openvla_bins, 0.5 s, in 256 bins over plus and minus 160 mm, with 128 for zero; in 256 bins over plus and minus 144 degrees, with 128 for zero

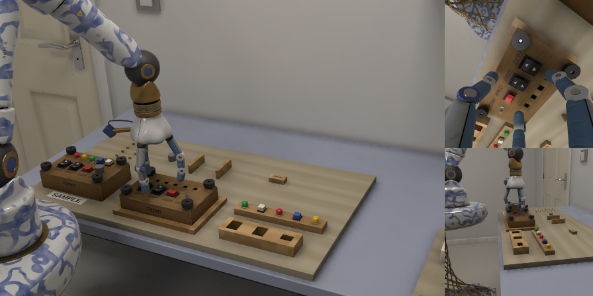R -148 61 1400, 8 91 41, 49 -39 78, 83, tips 0 -44 155, 45 26 153, -45 26 153. Base. Camera 766, -7 -90 -44

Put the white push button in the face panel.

152 122 118 130 148 137 101 128 133 127 119 122 127 137 123 127 128 128 128
